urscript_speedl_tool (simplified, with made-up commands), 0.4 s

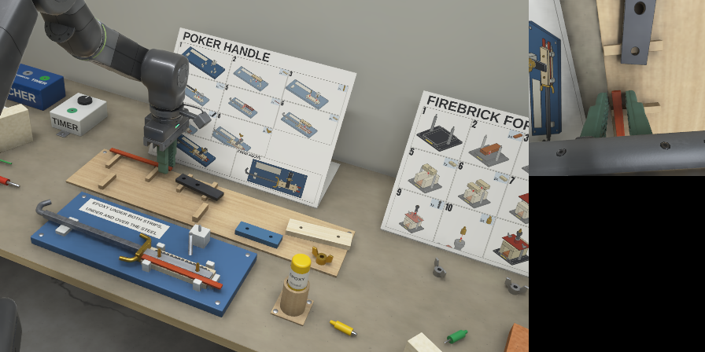R -141 744 1034, 0 100 0, -38 0 -93, 20. Base. Camera 772, 6 59 81, 100 -10 0

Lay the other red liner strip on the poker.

speedl(in_tool([0.000, 0.000, 0.000, 0.00, 0.00, -0.02]), a=5)
rq_move(255)
set_base([0.000, 0.000, 0.000])
